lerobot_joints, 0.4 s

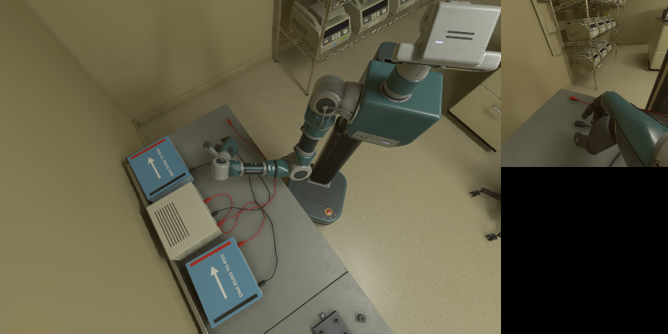R joints 17 1 64 97 -74 -104 142, 136 -560 83, -34 -63 -70, -88 47 0, 17, tips 16 25 124, 15 69 125, 6 43 74, -10 40 66, -21 39 60. Torso joints 769. Base. Camera 584 -217 1077, -35 -16 -92, -31 95 -5
{"j1.pos": 17.4, "j2.pos": 0.7, "j3.pos": 64.0, "j4.pos": 96.6, "j5.pos": -74.1, "j6.pos": -104.1, "j7.pos": 141.6, "grip.pos": 17, "thumb_x.pos": 15.5, "thumb_y.pos": 24.6, "thumb_z.pos": 124.0, "index_x.pos": 15.4, "index_y.pos": 69.4, "index_z.pos": 125.1, "middle_x.pos": 5.9, "middle_y.pos": 43.3, "middle_z.pos": 74.2, "ring_x.pos": -9.6, "ring_y.pos": 40.3, "ring_z.pos": 65.6, "little_x.pos": -21.1, "little_y.pos": 39.1, "little_z.pos": 59.8, "t1.pos": 769.0, "forward.pos": 0.0, "left.pos": 0.0, "turn_left.pos": 0.0}

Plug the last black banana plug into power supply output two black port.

{"j1.pos": 13.0, "j2.pos": -0.6, "j3.pos": 67.8, "j4.pos": 95.0, "j5.pos": -69.5, "j6.pos": -98.4, "j7.pos": 144.3, "grip.pos": 18, "thumb_x.pos": 15.4, "thumb_y.pos": 24.6, "thumb_z.pos": 124.0, "index_x.pos": 15.4, "index_y.pos": 69.5, "index_z.pos": 125.1, "middle_x.pos": 5.7, "middle_y.pos": 43.4, "middle_z.pos": 74.4, "ring_x.pos": -9.6, "ring_y.pos": 39.7, "ring_z.pos": 64.8, "little_x.pos": -21.6, "little_y.pos": 39.6, "little_z.pos": 59.3, "t1.pos": 769.0, "forward.pos": 0.1, "left.pos": -0.1, "turn_left.pos": 0.0}
